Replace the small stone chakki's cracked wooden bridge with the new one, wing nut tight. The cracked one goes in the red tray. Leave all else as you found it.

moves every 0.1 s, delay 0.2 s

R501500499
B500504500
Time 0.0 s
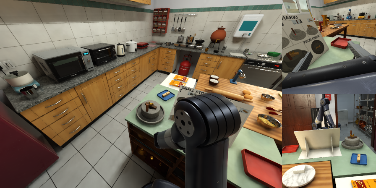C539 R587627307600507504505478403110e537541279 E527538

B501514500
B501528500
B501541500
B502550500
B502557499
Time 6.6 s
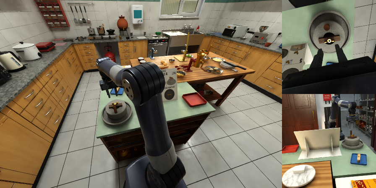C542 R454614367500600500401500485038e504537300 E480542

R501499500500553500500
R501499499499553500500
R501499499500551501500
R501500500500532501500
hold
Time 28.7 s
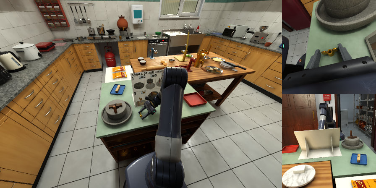C542 R501661359428561467464507593058e537554331 E480542

R500481499
R498469499501502500500
R494460501503505498500
R486457503505505497500
R477459504507504498500
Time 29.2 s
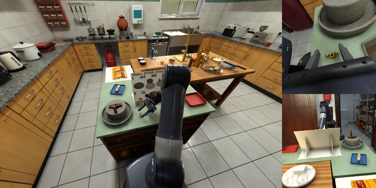C542 R501652359428562470466506594058e536549326 E480542

R470462505508502499500
R465464505508500499500
R462469505507499500500
R459472506506499501500
R457476506505500502500
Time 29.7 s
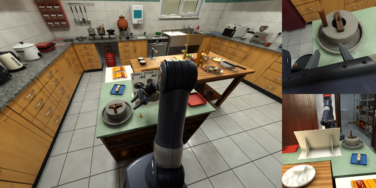C542 R483629362429569483470493595058e527536306 E480542

R455481506503500502500
R455489506500501502500
R454498507496503502500
R462508505493505502500
R476517503491507501500
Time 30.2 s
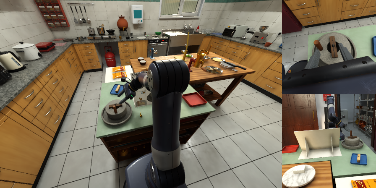C542 R461621366428568485471489595058e521535303 E480542

R490516502493507500500
R498508501
R501501500499501500500
R501499499
hold
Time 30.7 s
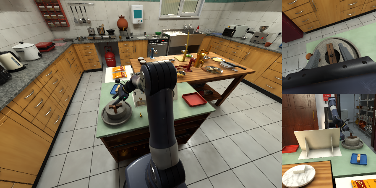C542 R452627367426566484479500598058e515539310 E480542

R501504499500500500479
R502512499
R502518500
R501521500
R500520499
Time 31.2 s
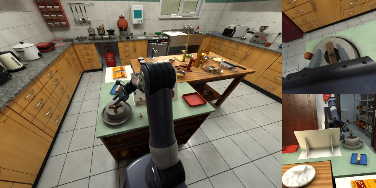C542 R452631367426566484479500598043e515539311 E480542

R500516499
R501510499
R501504500
hold
hold
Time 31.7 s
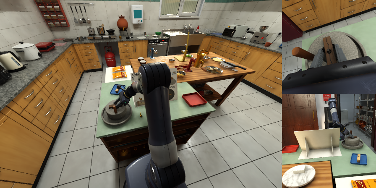C542 R452639367426566484479500598037e514542315 E480542

hold
R501499499501500501463
hold
R501499499500500500500
hold
hold
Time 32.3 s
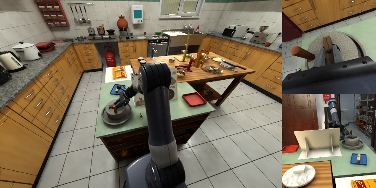C542 R452639367426565485479500598024e514542316 E480542

hold
R500494500
R500485500
R501477499
R501470499
R508468500500502500500
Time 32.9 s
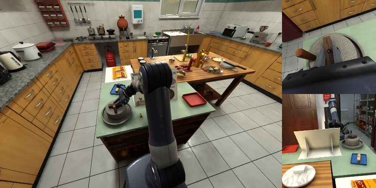C542 R452635367426566484479500598023e514541314 E480542

R520469501500505500500
R533475502500508500500
R544484504500511500500
R550492506500512500500
R553495507500512500500
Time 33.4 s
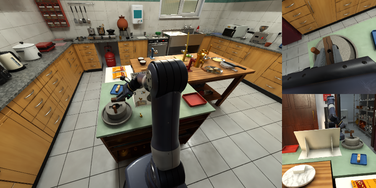C542 R462620368425566492489500599023e520535304 E480542

R552497507500512500500
R551498506500512500500
R553500507500513500500
R553501508500513499500
R552502508500512499500
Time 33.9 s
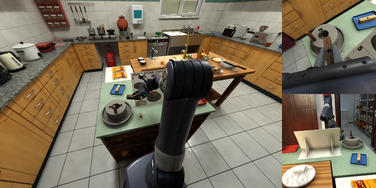C542 R491618372425565509512500599023e530532296 E480542

R552502509500512499500
R552503509500513500500
R553504510500513500500
R552505510500512499500
R552506511500512499500
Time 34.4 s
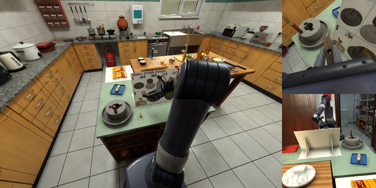C542 R523619377430565529538500593023e539532295 E480542

R552507511500513500500
R552507511500513500500
R552508511499513499500
R552508512500513499500
R551509513500513500500
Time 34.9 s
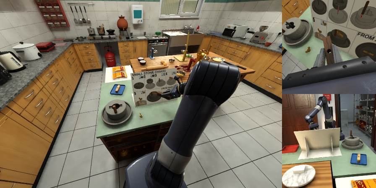C542 R551623383439566544559500581023e549535298 E480542

R552510513500513500500
R552511514500513499500
R551512514500513499500
R550512515500513500500
R550513515501513500500
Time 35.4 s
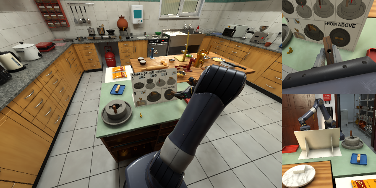C542 R580629390451566557576500565023e561541304 E480542

R549514516501512499500
R548515516500513500500
R548516517500513500500
R548517518501513500500
R546518519501513499500
